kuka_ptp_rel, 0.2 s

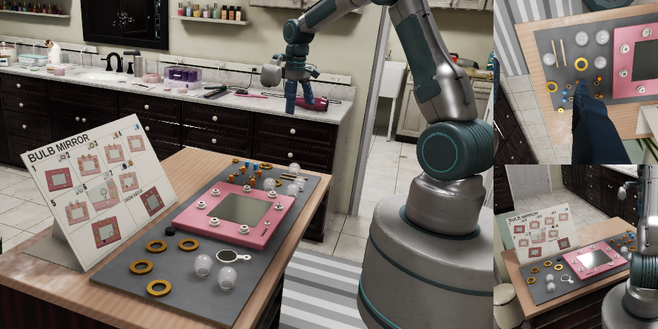R joints 14 31 87 0 62 -14, 595 -128 279, 0 0 -100, 0 100 0, 90. Torso joints 259. Base. Camera -255 935 609, 65 -67 -37, -70 -71 6

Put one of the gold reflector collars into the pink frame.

PTP_REL {A1 0.06, A2 -0.06, A3 0.18, A4 -0.04, A5 -0.19, A6 -0.05}
